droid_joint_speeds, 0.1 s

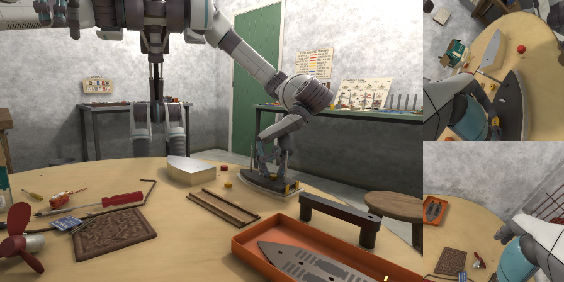R joints 82 58 -52 131 -126 93 -119, 612 -211 423, 0 0 -100, 100 0 0, 119, tips 21 -14 152, 30 130 154, 6 130 155. L joints 37 47 -27 94 87 -72 -101, 618 294 54, 33 -10 -94, 32 95 1, 6, tips 21 -39 153, 24 -77 154, 9 -55 79. Torso joints 503. Base. Camera 1236 -54 291, -95 25 -21, 25 97 0

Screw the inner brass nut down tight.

[0.00, 0.01, 0.01, 0.03, 0.00, 0.01, 0.02, 0.00, 0.000, 0.000, 0.000, 0.000, 0.000, 0.000, 0.000, 0.000, 0.000, 0.43, -0.12, -0.31, -0.35, 0.08, -0.79, -0.88, 1.00, 0.002, 0.043, 0.010, 0.000, -0.035, 0.010, 0.000, 0.000, 0.000, 0.000, 0.000, 0.000, 0.00]
